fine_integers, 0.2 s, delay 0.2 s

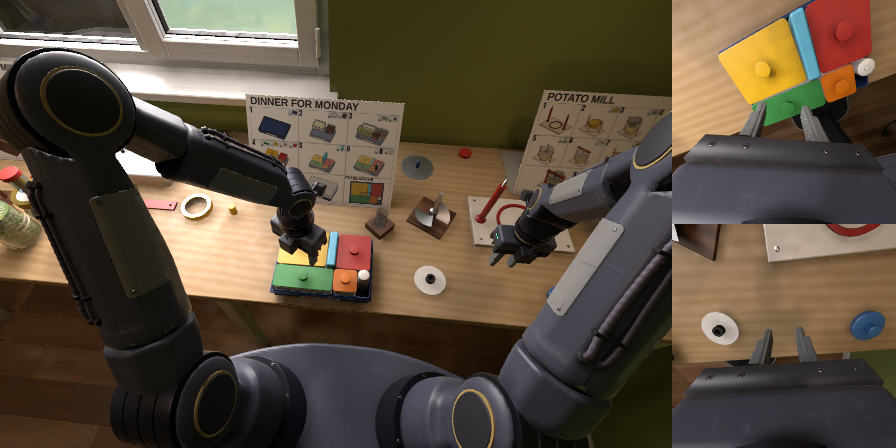R 418 -359 104, 0 0 -100, -1 -100 0, 32. L 381 112 135, -1 0 -100, -49 -87 0, 50. Base. Head 5 57. Camera 43 5 798, 54 5 -84, 9 -100 0
41825,-35932,10435,-31372,234,-37,3229,38118,11199,13505,30395,-7883,-128,4970,0,0,0,861,9955

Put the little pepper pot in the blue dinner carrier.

41814,-35900,10453,-31381,233,-62,3229,38896,21443,14046,30491,-7554,-143,4970,-6,4,2,888,9947
